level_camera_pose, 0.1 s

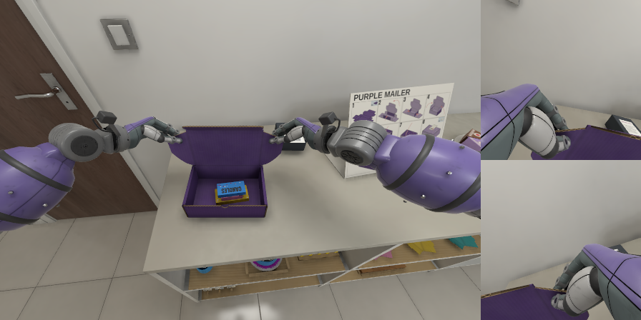R 98 326 404, -79 58 18, 23 0 97, 0, tips 15 39 124, 21 52 125, 4 53 126, -13 55 121. L -185 326 407, 80 58 17, 21 0 -98, 0, tips 15 -38 124, 21 -51 124, 4 -52 125, -12 -55 121. Base. Head 0 46. Camera 522, 0 72 70, 100 0 0
R525581351421558518523500597000t500500500i500500500m500500500r500500500 L454581352580558517521500402000t500500500i500500500m500500500r500500500 B500500500 E500500

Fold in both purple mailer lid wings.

R524582347425558531538500592000t501513495i499494498m500494497r500499499 L454582347576558529536500407000t501488496i499505498m500505498r500501499
